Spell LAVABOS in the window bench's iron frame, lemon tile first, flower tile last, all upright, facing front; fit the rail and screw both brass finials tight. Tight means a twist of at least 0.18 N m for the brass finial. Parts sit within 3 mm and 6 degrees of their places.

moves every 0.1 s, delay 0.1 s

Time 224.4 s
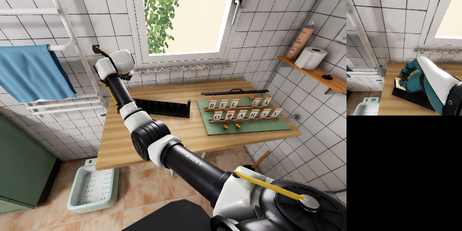C546 R429594400447585507512500599002t515537624i524554625m507553626r490543556l478541551e487584306

hold
hold
hold
hold
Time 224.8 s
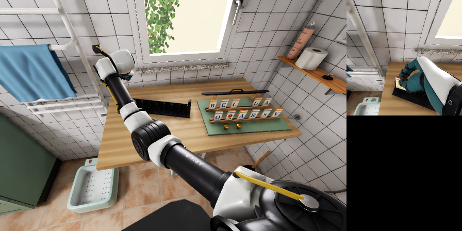C546 R430594400447585507512500599002t515537624i524554625m507553626r490543556l478541551e487584306

R500510502
R502521505
R504530508
R504527508
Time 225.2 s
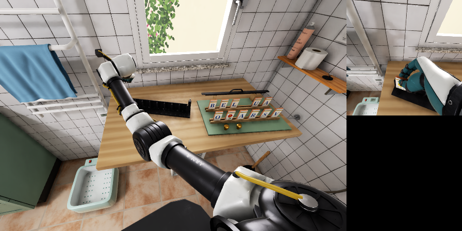C546 R430601402447585506512500599002t515537624i524554625m507553626r490543556l478541551e488586306

R503518505
hold
hold
Rt501513496i499494498m498491495
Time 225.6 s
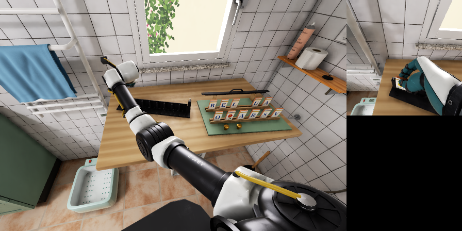C546 R431606403447585507512500599002t515537624i524554625m507553626r490543556l478541551e489587306

hold
hold
hold
R500499500501500500500
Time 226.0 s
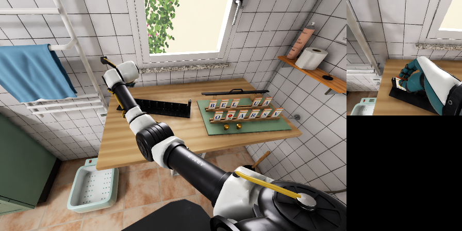C546 R431606403447585507512500599002t515536624i524554625m505553625r490543556l478541551e489587306

R499500502503500500500
R499501503504500500500
R499502503504500501500
R499502503503500501500
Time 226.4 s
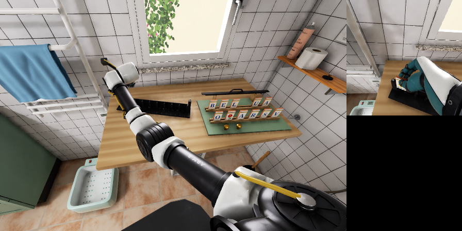C546 R431607405447584510512496599002t515536624i524554625m505553625r490543556l478541551e490588306

R500502503
R500503502501500500500
R500505501
R500498499m500493496
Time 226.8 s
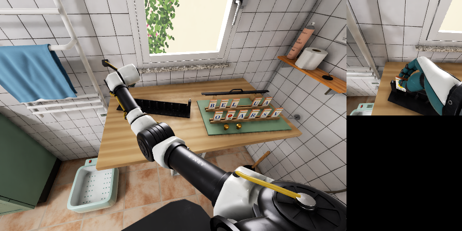C546 R431608407446583512512494599002t515536624i524554626m505553625r490543556l478541551e490588307

hold
hold
R499498499
hold
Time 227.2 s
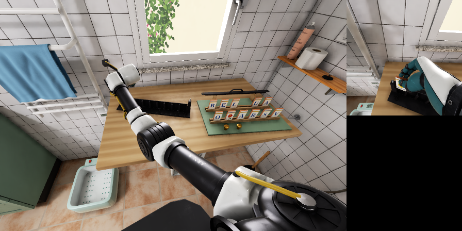C546 R431608406447584511512495599002t515536624i524554626m506553625r490543556l478541551e490587307

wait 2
R500495499
R500492498
R500492495t500514495
R499494492
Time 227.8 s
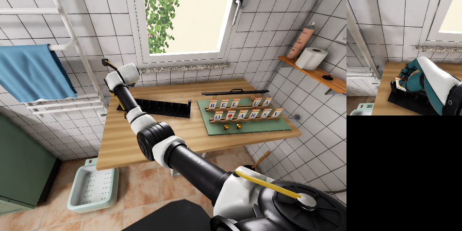C546 R431606407446584511512494599002t515536624i524554626m506553625r490543556l478541551e490587307

R499498493
hold
R500499498
hold
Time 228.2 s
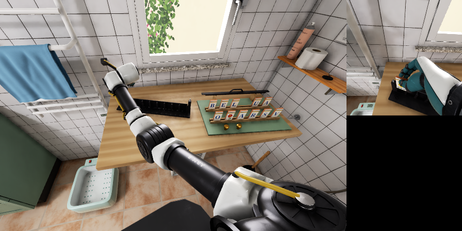C546 R431606405446584511512494599002t515536624i524554626m506553625r490543556l478541551e490588306

hold
R500499499501500500500
R500501500501499501500
R500503502501499501500
R500503502501499501500
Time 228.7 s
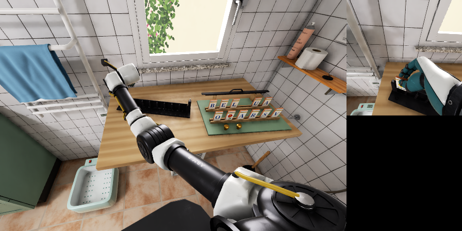C546 R431607406446583512511494599002t515536624i524554626m506553625r490543556l478541551e490589306

R500503502
R500503501
R500504500
R500504499
